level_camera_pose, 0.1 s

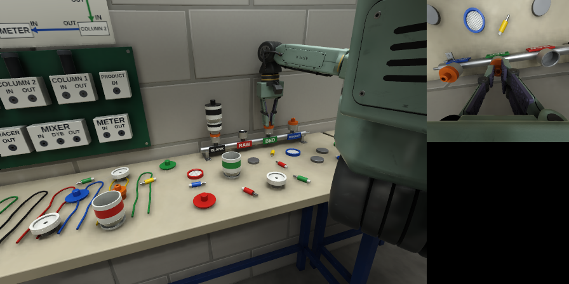R 204 209 747, 0 100 0, -99 0 -11, 13. Base. Camera 316, -2 35 93, 100 7 0
R551552437500600500401500489013 B500500500

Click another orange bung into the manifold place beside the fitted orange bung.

R551552437500600500401500489031
